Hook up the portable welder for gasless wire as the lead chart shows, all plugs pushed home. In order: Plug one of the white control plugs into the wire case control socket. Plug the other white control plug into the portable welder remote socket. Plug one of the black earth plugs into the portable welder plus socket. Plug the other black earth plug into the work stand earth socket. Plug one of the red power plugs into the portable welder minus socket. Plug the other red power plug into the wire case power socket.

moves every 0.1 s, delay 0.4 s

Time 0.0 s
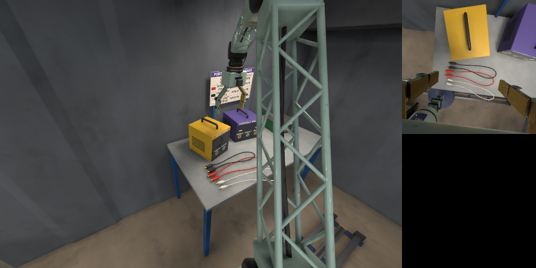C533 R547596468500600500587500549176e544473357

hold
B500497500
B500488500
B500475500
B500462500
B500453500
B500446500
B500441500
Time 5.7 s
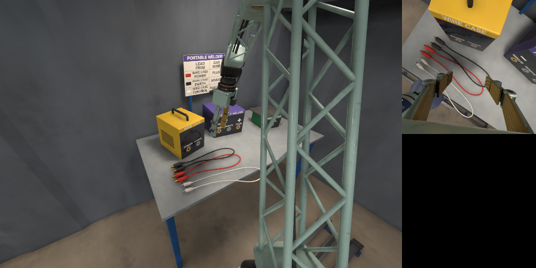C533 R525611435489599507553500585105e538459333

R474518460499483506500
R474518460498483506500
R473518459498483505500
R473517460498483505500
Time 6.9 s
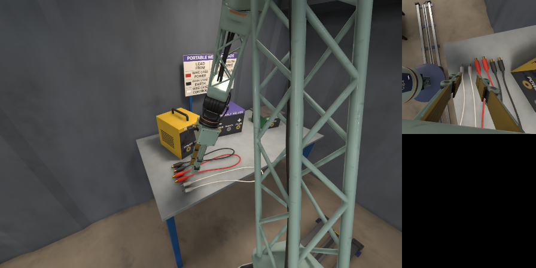C533 R491634382472596491481503598048e528456325

hold
hold
hold
hold
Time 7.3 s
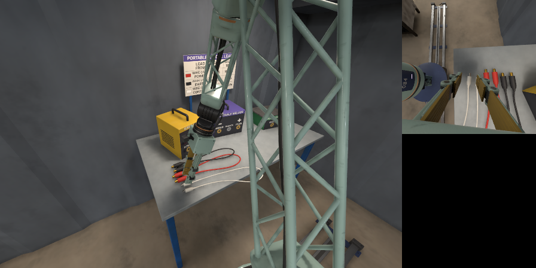C533 R485639373470594485468505595048e525457327

R499500500
hold
R499500500
hold
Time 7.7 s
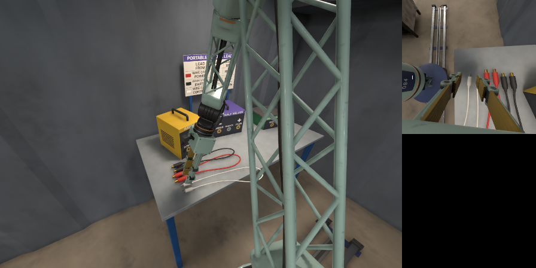C533 R485639373469594485468505595048e525458328

hold
R503513501500500501481
R505526501
R506535501499500501500
R505534499500500501500
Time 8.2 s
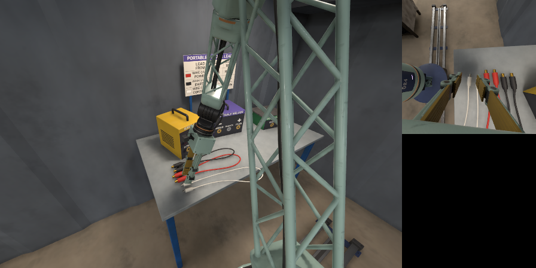C533 R484639373469594484468505595048e525458328

R504533501501500501500
R502529500
R501524500
R500519500
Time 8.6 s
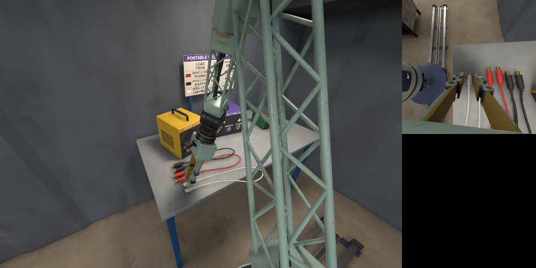C533 R486650373468593483468506594029e524462338

R500510500
R500503500
R500503499500500499471
hold
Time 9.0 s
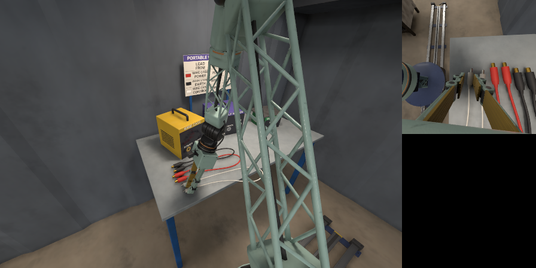C533 R487662373467593483468505594029e523470351

R500502500
hold
R500502499
hold
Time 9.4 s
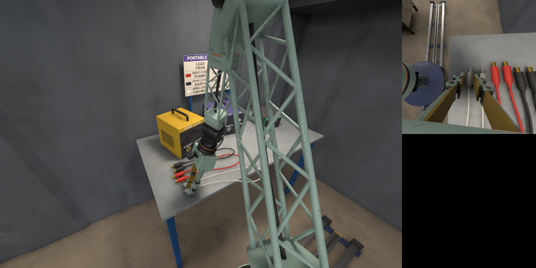C533 R487663374467593484468504594029e522471353

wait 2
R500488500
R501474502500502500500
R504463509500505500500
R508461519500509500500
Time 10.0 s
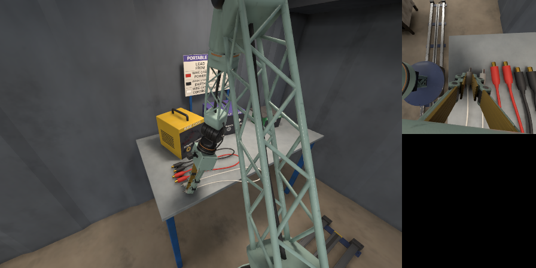C533 R487663374467593484468505594018e522471353

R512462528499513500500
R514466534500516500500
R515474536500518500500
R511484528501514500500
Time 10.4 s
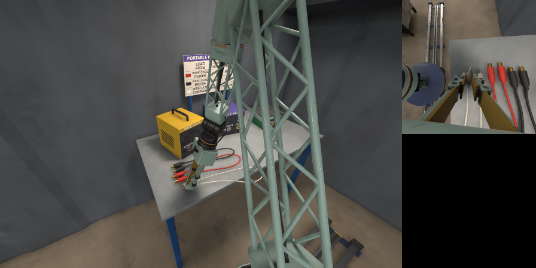C533 R488654375467593486471504596020e525465344

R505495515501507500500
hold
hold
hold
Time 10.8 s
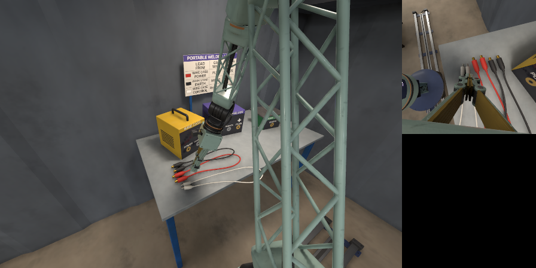C533 R493639389465593493493505600000e531459334

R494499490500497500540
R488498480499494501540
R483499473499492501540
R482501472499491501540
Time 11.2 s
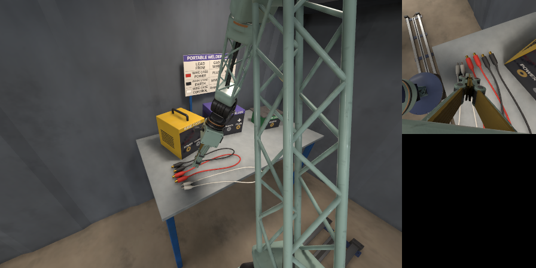C533 R495638392464593496499504600000e532459333

R484502475499492501535
R488502481499493501500
R493502489
hold
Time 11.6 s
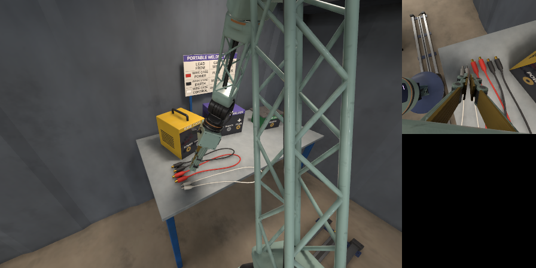C533 R490638385464593493492504600013e530458330

hold
hold
hold
hold
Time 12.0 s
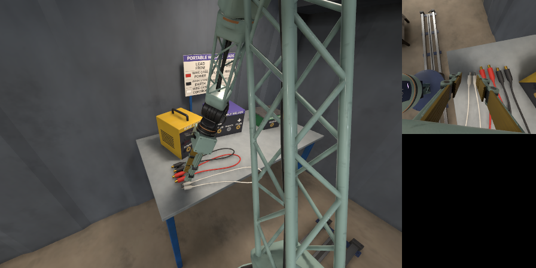C533 R485639377465593489483505598048e527457328

R508510501500500500480
R516520501
R521528502500500499500
R521530501
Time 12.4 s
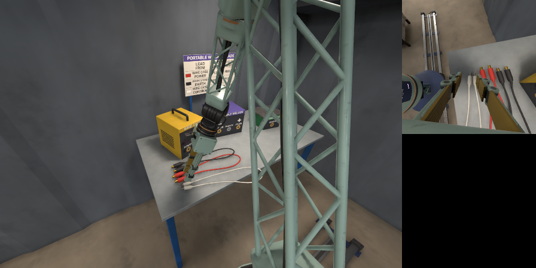C533 R485638377464593489483505598048e527458329

R516531501501500498500
R510530500
R504524500
R501518500
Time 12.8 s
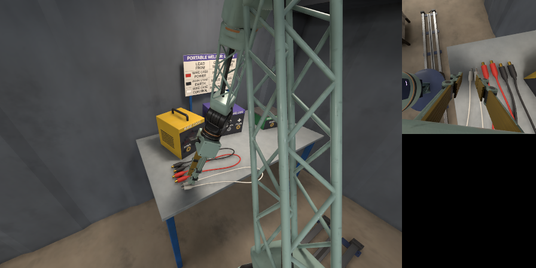C533 R491646377464593488482505598036e529461336

R500514500
R500512500
R498507501
R495502503
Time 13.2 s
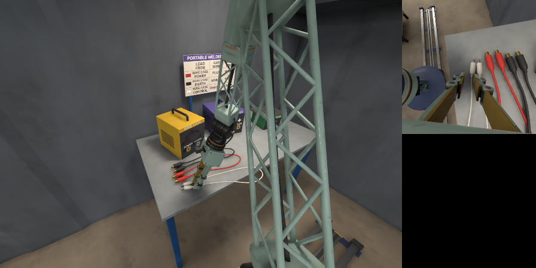C533 R495658377464593489482505598028e530468349

R491501502
R489501500
R486502498
R483502497
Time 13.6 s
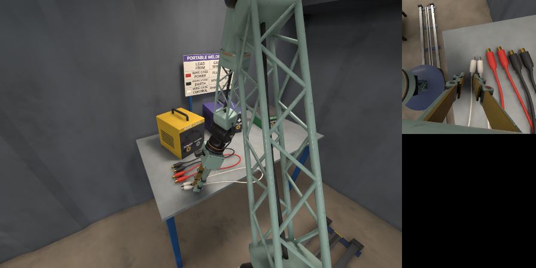C533 R495663378465593489482505598028e529471353

R482502496
R485502497
R491502498499500501472
hold
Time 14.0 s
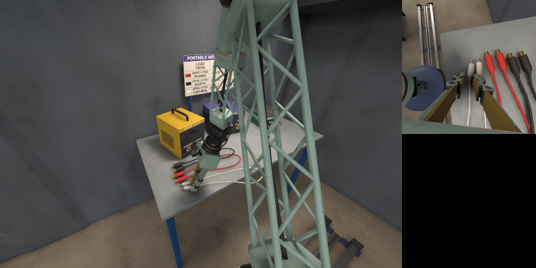C533 R491663378466594490483505598028e525471353

hold
hold
hold
hold
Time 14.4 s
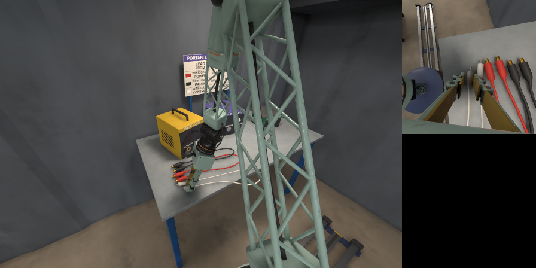C533 R486663377467594490483504598028e521471352

hold
hold
R500488500
R501474502500501500500
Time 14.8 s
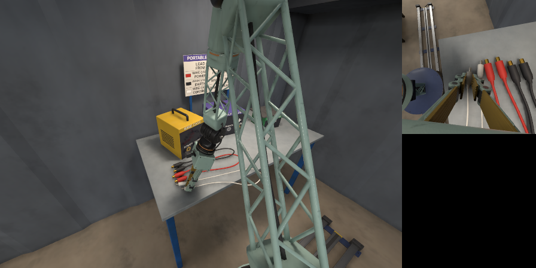C533 R485663377466593490483505598018e521471352

R505462509500504500500
R509460520500508500500
R513461529500512500500
R515466535500515500500
R518473540501517500500
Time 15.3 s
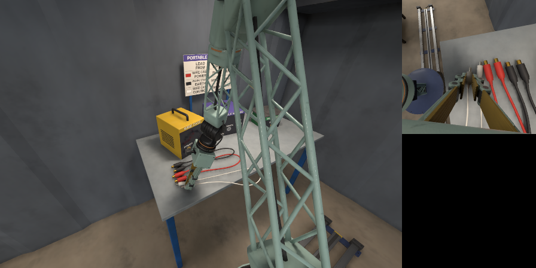C533 R485658377466593490483505598018e523468347

R519481542501518500500
R519488543502518499500
R518493542502518498500
R518497542502519498500
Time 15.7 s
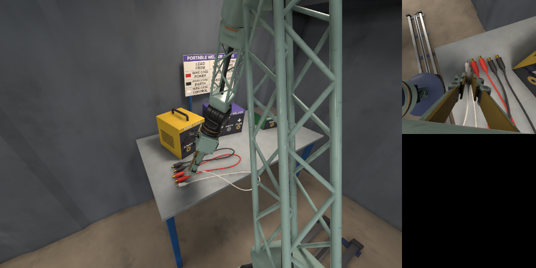C533 R490641388465594496500504600018e529460334

R519500543502519499500
R519503543502519499500
R519505542503519498500
R518507543503519498500
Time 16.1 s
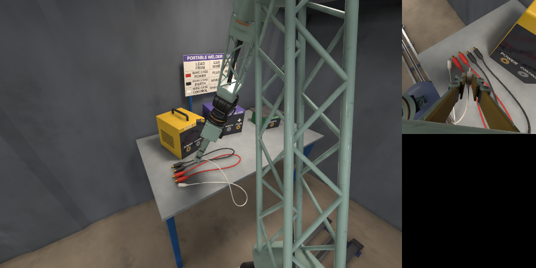C533 R498635406465594505526504597018e534460334

R518510541503518498500
R514514538502516498500
R507517534502513498500
R498519528502508499500
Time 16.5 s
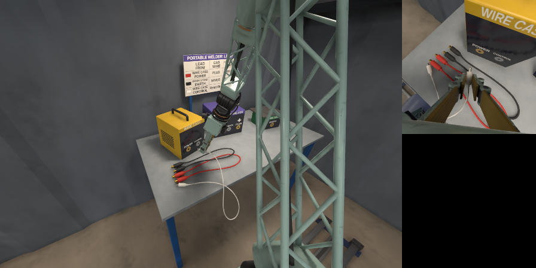C533 R506636424469594514551504586018e536463340

R492520522502505499500
R489519517
R488517514
R492510508
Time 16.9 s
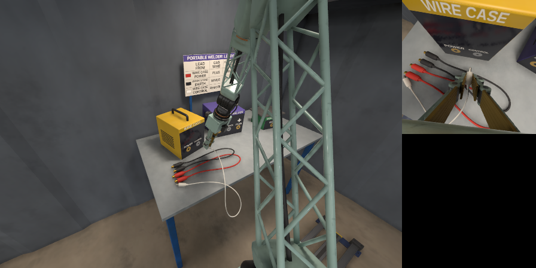C533 R512642440475595521569502572018e536468350

hold
hold
R500500500
hold
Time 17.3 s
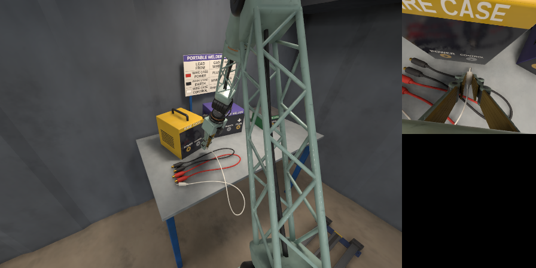C533 R508650447477595523572501569018e533475359

hold
hold
R500500501
R499499502
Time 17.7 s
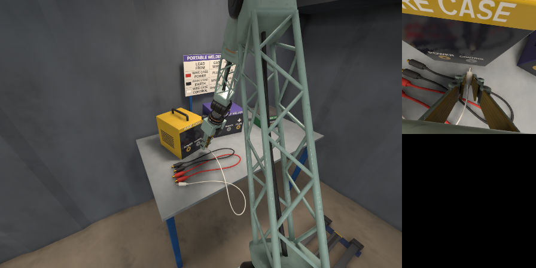C533 R507651448477594524572501569018e533475360

R498498504500499499500
R497498504
R497499504500499499500
R496499505
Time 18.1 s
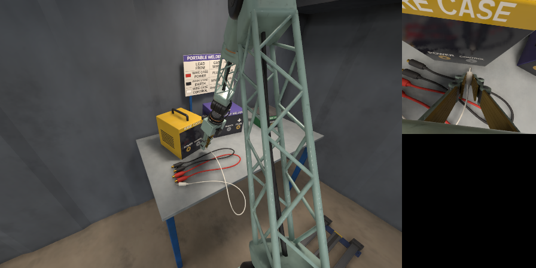C533 R507651448477594524572501569018e532475360

R496499505
R496500504
R496500503
R496500504
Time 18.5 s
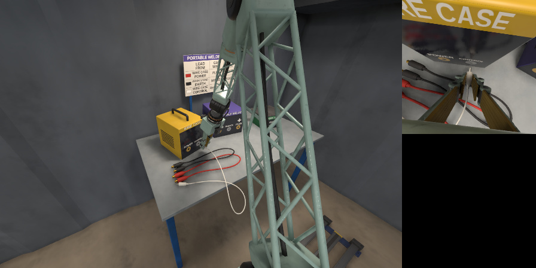C533 R506650450477595523571500570018e532476360

R496500504
R496500504
R496500504
R496500504
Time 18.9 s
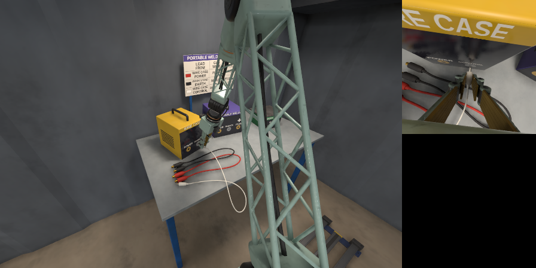C533 R504650452478595523571500570018e531476361

R496500505
R496500505
R496500504
R495500505
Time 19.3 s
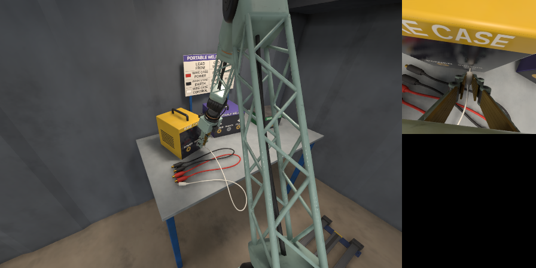C533 R503650453478595523571500570018e529477362

R494500506
R493500508
R493500508
R494500507
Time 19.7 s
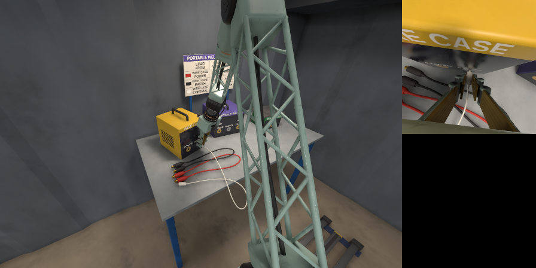C533 R501650454478595522571500570018e529478363

hold
hold
R497500505
R498500502
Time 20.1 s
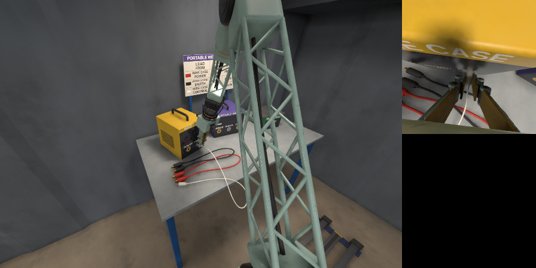C533 R500650455479596521571500570018e528478363

R500500501
R501499500
R501499499
R500500499
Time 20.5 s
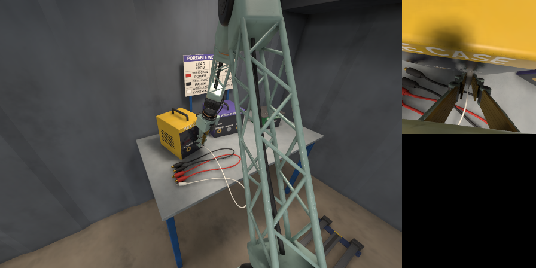C533 R501650455479595521571500570018e528478363

hold
hold
hold
hold
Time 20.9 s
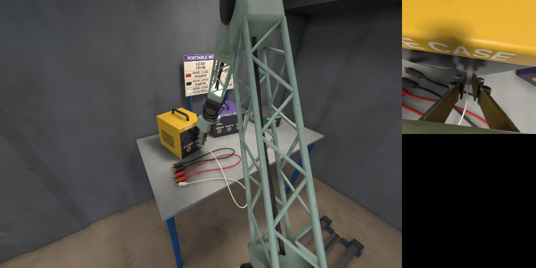C533 R501650455478595524571499570018e528478363

hold
R497499503
R494500506
R494500507
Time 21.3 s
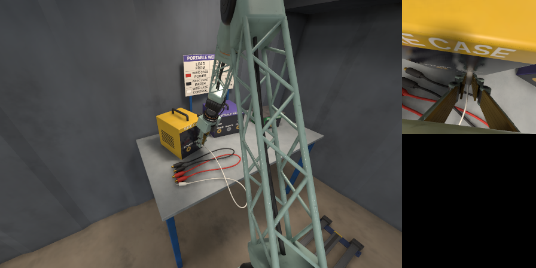C533 R501650455477594524571499570018e529478363

R496500506500500500514
R497500505
R498500503502500502500
R500500502
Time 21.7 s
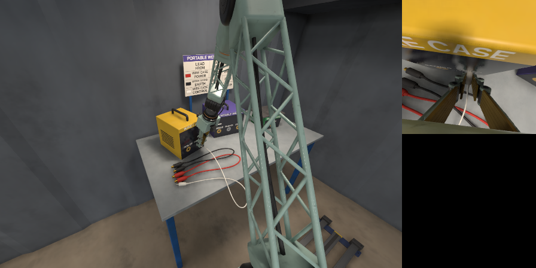C533 R500650455478595523571500570018e528478363

R501500501
R501500499
hold
hold
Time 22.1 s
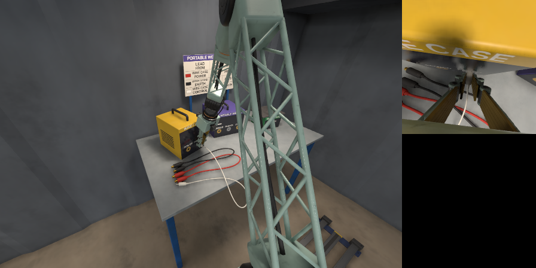C533 R500650455478595522571500571018e528478363

hold
hold
hold
hold
